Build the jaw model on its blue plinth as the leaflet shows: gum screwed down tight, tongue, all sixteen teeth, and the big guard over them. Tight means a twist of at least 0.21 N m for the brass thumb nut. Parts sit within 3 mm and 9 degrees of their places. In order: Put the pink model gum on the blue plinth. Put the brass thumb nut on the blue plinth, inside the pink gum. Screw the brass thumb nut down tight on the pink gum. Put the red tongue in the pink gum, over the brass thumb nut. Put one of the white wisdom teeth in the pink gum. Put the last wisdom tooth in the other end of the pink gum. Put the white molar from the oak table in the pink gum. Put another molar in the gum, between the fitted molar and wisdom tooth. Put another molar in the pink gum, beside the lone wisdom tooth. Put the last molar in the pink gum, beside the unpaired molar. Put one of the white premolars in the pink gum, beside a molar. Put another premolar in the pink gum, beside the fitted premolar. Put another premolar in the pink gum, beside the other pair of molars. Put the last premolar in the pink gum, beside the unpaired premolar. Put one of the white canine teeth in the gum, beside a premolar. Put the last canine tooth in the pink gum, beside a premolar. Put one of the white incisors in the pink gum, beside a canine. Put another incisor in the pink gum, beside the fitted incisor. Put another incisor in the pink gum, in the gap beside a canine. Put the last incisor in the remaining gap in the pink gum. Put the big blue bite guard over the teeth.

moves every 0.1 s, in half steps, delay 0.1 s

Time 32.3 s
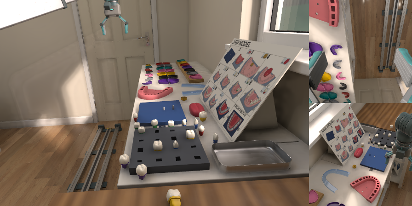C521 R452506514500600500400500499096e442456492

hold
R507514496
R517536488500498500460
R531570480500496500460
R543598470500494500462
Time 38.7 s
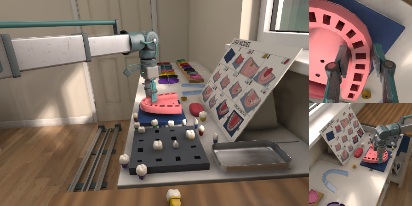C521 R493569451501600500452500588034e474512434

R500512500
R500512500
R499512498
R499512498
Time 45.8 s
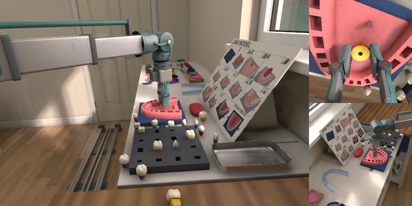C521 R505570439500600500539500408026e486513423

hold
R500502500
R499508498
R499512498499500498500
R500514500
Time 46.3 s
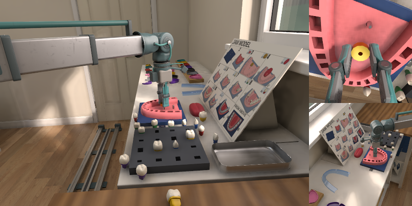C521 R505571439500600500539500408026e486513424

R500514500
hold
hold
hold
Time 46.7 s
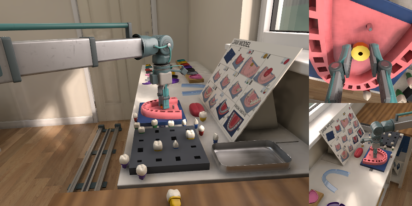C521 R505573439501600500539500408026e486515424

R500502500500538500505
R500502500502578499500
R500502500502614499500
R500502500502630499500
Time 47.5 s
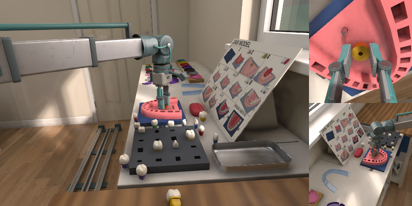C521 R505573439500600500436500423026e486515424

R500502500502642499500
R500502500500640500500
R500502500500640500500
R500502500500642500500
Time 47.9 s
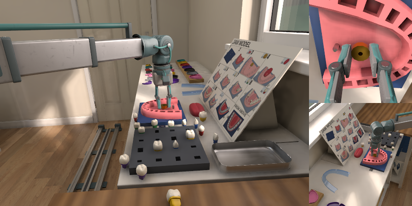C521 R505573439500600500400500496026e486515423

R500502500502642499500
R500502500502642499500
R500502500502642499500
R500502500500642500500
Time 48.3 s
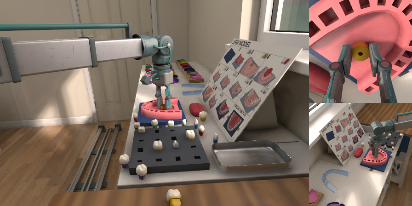C521 R505573439501600500431500572026e486515423

R500502500501642502500
R500502500503640501500
R500502500502640499500
R500502500502642499500
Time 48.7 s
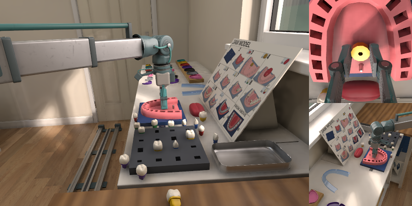C521 R505573439501600500508500600026e486515424

R500502500502642499500
R500502500502642499500
R500502500502642499500
R500502500502642499500
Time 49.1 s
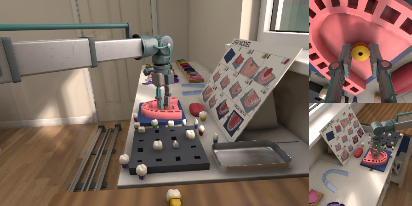C521 R505573439501600500580500560026e486515424

R500502500502642499500
R500502500502640499500
R500502500502630499500
R500502500500614500500
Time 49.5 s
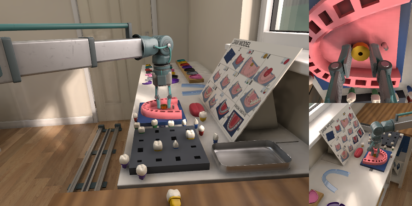C521 R505573439501600500598499481026e486515424

R500502500500578500500
hold
hold
hold
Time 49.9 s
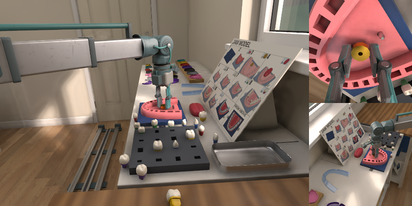C521 R505573439501600500581499441026e486515424

hold
R500502500500500500510
R500502500500500500507
hold
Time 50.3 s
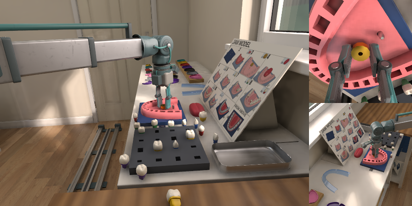C521 R505573439501600500580499441029e486515424

hold
R500498500500492500500
R500500500500460500500
R500500500500422500500
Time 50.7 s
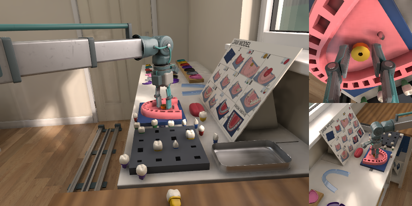C521 R505573439501600500582499443034e486516424

R500500500500390500500
R500500500500372500500
R500500500500362500500
R500500500500358500500
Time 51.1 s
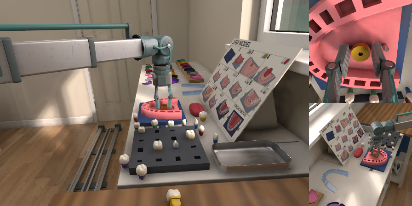C521 R505573439501600500600499504034e486516423

R500500500498358501500
R500500500498358501500
R500500500500358500500
R500500500500358500500
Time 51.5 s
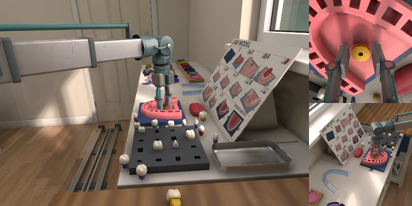C521 R505573439500600500571500570034e486516423

R500500500500358500500
R500500500499358498500
R500500500499358498500
R500500500500360500500
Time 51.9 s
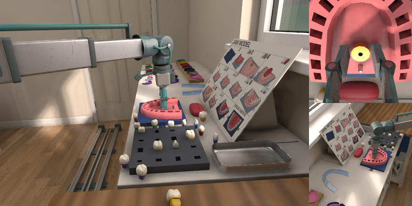C521 R505573439501600500484500599034e486516423

R500500500498360501500
R500500500498358501500
R500500500497358499500
R500500500500358500500
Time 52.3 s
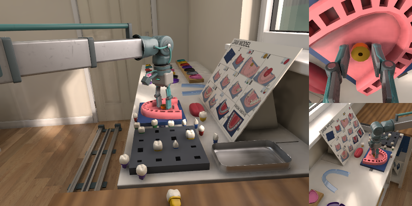C521 R505573439500600500415500553034e486516423

R500500500500358500500
R500500500500358500500
R500500500500358500500
R500500500500358500500
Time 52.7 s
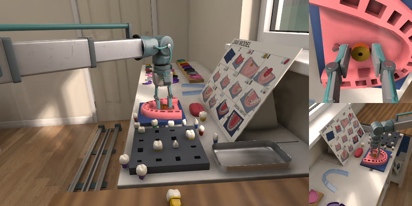C521 R505573439500600500404500472034e486516423

R500500500499358498500
R500500500499358498500
R500500500499358498500
R500500500498360501500
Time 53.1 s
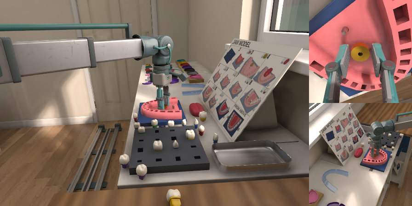C521 R505573439501600500458501409034e485516423

R500500500498370501500
R500500500500386500500
R500500500500422500500
R500500500500460500488
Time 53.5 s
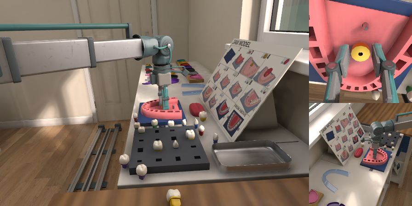C521 R505573439500600500531500405034e486516424

hold
hold
hold
R500500500500506500500
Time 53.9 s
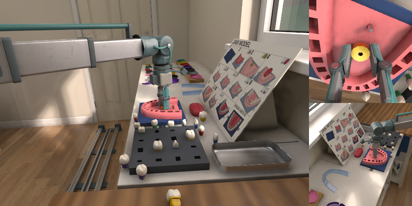C521 R505573439500600500541500409027e486516423

R500500500500538500495
R500500500500578500500
R500500500500612500500
R500500500500630500500
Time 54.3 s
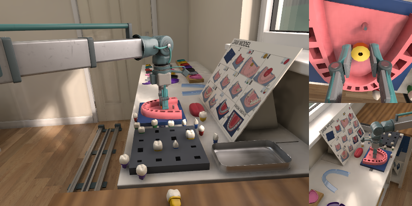C521 R505573439500600500514500401026e486516424

R500500500502638499500
R500500500502640499500
R500500500502642499500
R500500500502642499500
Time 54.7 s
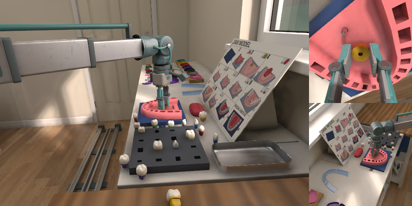C521 R505573439501600500438500422026e486516424

R500500500502642499500
R500500500502642499500
R500500500500642500500
R500500500500642500500
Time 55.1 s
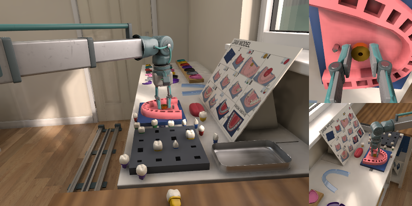C521 R505573439500600500400500495026e486516423

R500500500500642500500
R500500500502642499500
R500500500502642499500
R500500500502642499500
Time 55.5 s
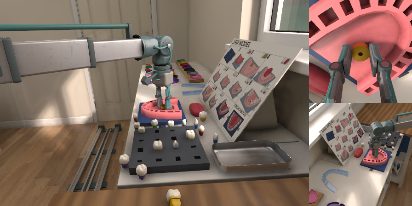C521 R505573439501600500430500572026e486516424

R500500500500642500500
R500500500500642500500
R500500500502642499500
R500500500502642499500
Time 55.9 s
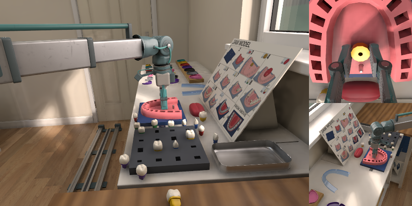C521 R505573439501600500508500600026e486516424

R500502500502642499500
R500502500502642499500
R500502500502642499500
R500502500502642499500
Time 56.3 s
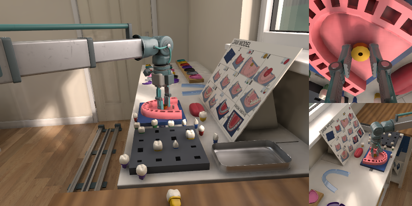C521 R505574439501600500573500568026e486516424

R500502500502642499500
R500502500502640499500
R500502500502630499500
R500502500502614499500
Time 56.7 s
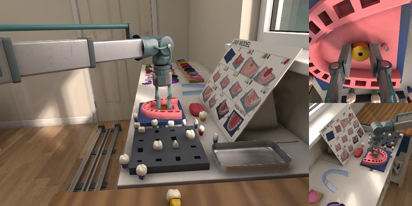C521 R505574439500600500600500491026e486516424

R500502500500578500500
hold
R500500500500514500500
hold
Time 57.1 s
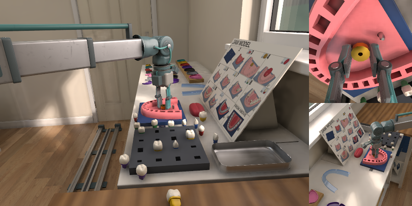C521 R505574439500600500581500442026e486516423

hold
hold
R500500500500500500510
R500500500500500500507
hold
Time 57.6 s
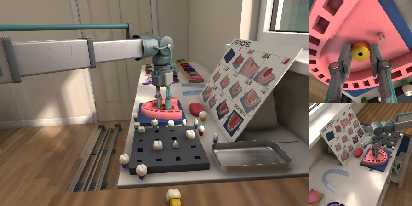C521 R505574439500600500581500441029e486516423

hold
R500500500500478500500
R500500500500442500500
R500500500500404500500
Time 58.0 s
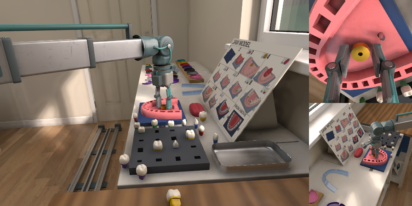C521 R505574439500600500585500447034e486516423

R500500500500378500500
R500500500500366500500
R500500500499360498500
R500500500499360498500
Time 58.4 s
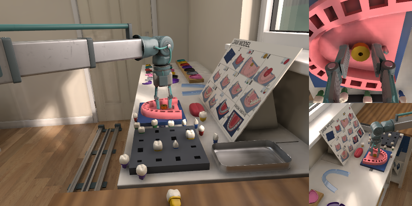C521 R505574439500600500599500515034e486516423

R500500500497358499500
R500500500498358501500
R500502500498358501500
R500500500500358500500
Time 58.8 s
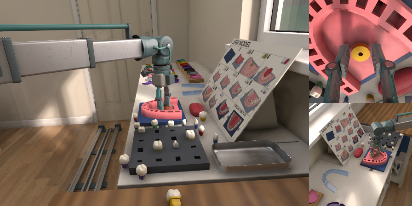C521 R505574439501600500555500584034e485516423

R500500500500358500500
R500500500500358500500
R500500500498358501500
R500500500498358501500
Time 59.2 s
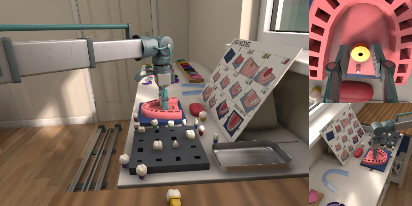C521 R505574439501600500473500596034e486516423

R500500500500358500500
R500500500500360500500
R500500500500360500500
R500500500499358498500
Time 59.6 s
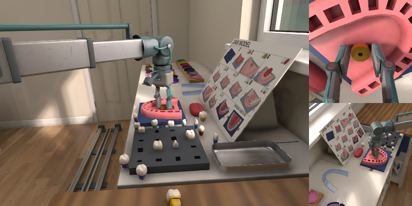C521 R505574439500600500410500544034e486516423

R500500500499358498500
R500500500499358498500
R500500500498358501500
R500500500498358501500
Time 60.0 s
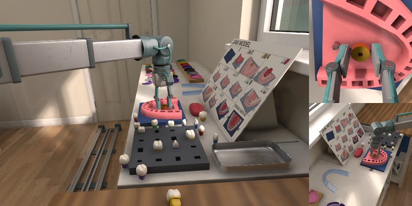C521 R505574439501600500408501462034e485516423

R500500500500358500500
R500500500500358500500
R500500500500358500500
R500500500500364500500
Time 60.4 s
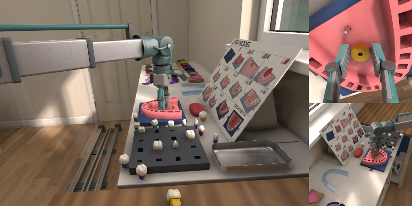C521 R505574439500600500468500405034e486516423

R500500500500374500500
R500500500500404500500
R500500500499442498500
R500500500499476498488
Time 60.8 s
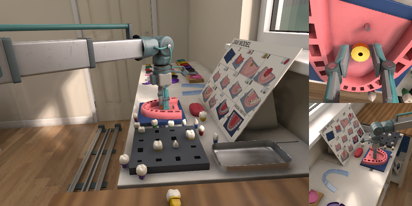C521 R505574439500600500535500406034e486516423

hold
hold
hold
hold
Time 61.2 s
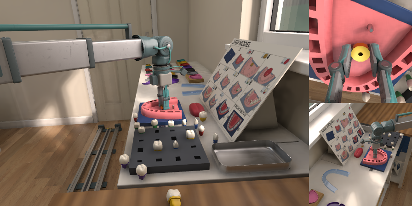C521 R505574439501600500541500409027e485516423

hold
R500500500500520500495
R500500500501558502500
R500500500501596502500
R500500500500622500500
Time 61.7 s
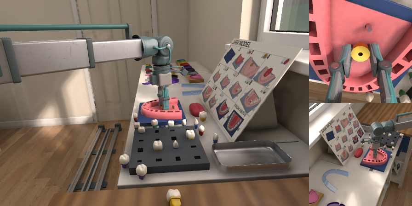C521 R505574439501600500529500404026e485516423

R500500500500634500500
R500500500502640499500
R500500500502642499500
R500500500502642499500
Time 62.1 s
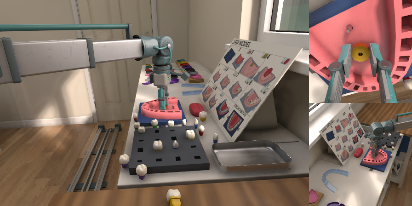C521 R505574439500600500455500411026e486516424

R500500500502642499500
R500500500502642499500
R500500500502642499500
R500500500500642500500
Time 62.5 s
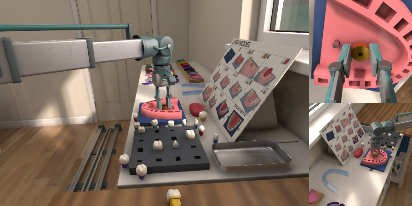C521 R505574439500600500403500474026e486516424

R500500500500642500500
R500500500500642500500
R500502500500642500500
R500502500502642499500
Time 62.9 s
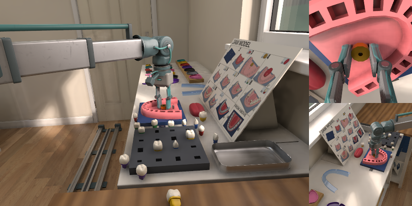C521 R505574439500600500417500555026e486516424

R500502500502642499500
R500502500502642499500
R500502500500642500500
R500502500503642501500
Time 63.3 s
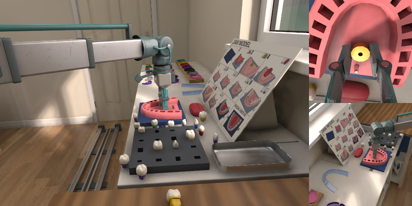C521 R505574439501600500486500599026e486516424

R500502500502642499500
R500502500502642499500
R500502500502642499500
R500502500502642499500
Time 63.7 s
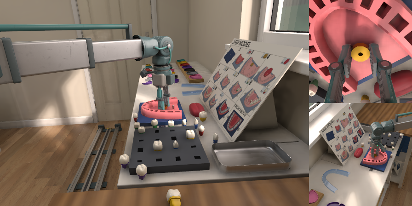C521 R505574439501600500565500576026e486516424

R500502500502642499500
R500502500502642499500
R500502500502636499500
R500502500502626499500
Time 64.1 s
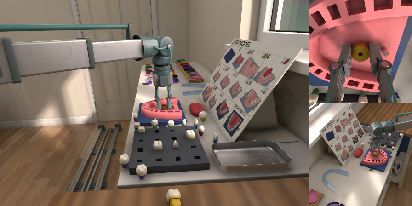C521 R505574439500600500600500501026e486516424

R500502500500598500500
R500502500500558500500
hold
hold
